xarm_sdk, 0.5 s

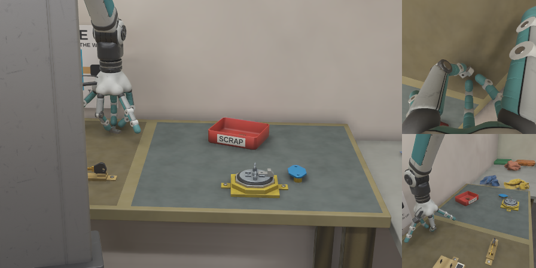R 636 -235 26, 0 0 -100, 71 -71 0, 27, tips 0 -22 147, 113 -37 129, 13 17 147, -12 17 147, -113 -37 129. Camera -1098 -96 647, 91 -20 -35, -21 -98 1
arm.set_servo_cartesian([636.2, -234.6, 25.5, -179.7, 0.1, 44.9])
arm.set_gripper_position(145)
arm.move_thumb(0.0, -21.8, 146.8)
arm.move_index(112.7, -36.5, 129.3)
arm.move_middle(12.8, 17.2, 146.9)
arm.move_ring(-12.3, 17.1, 146.5)
arm.move_little(-112.6, -36.9, 129.1)

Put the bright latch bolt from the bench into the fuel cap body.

arm.set_servo_cartesian([635.9, -234.4, 16.6, -179.8, 0.1, 44.9])
arm.set_gripper_position(102)
arm.move_thumb(0.0, -15.9, 146.8)
arm.move_index(112.3, -36.3, 129.6)
arm.move_middle(8.8, 12.2, 146.9)
arm.move_ring(-9.3, 13.1, 146.5)
arm.move_little(-112.0, -36.3, 130.0)
